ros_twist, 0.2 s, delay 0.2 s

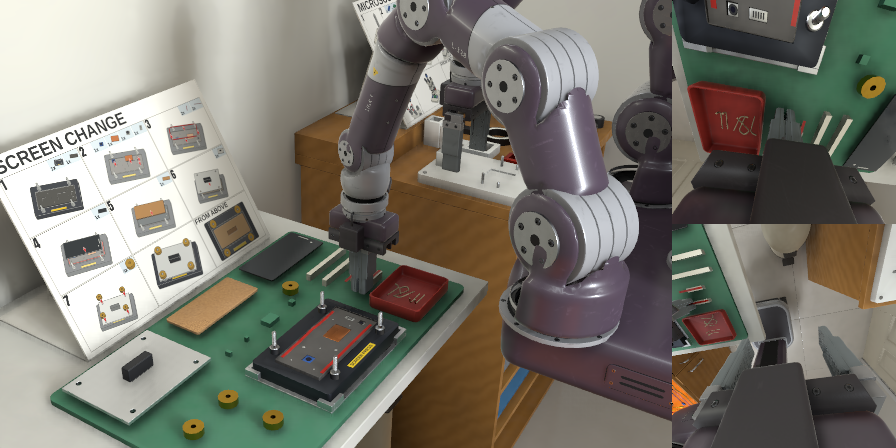R 346 -188 176, 0 0 -100, 0 -100 0, 94. L 401 40 26, 0 0 -100, 100 1 0, 3. Base. Camera -127 947 682, 47 -75 -47, -84 -54 1

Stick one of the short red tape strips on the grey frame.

right_twist: {linear: {x: 0.000, y: 0.000, z: 0.000}, angular: {x: 0.00, y: 0.00, z: 0.00}}
right_gripper: {position: 0.094}
left_twist: {linear: {x: 0.001, y: -0.009, z: 0.141}, angular: {x: 0.00, y: 0.00, z: -0.15}}
left_gripper: {position: 0.000}
cmd_vel: {linear: {x: 0.000, y: 0.000}, angular: {z: 0.00}}
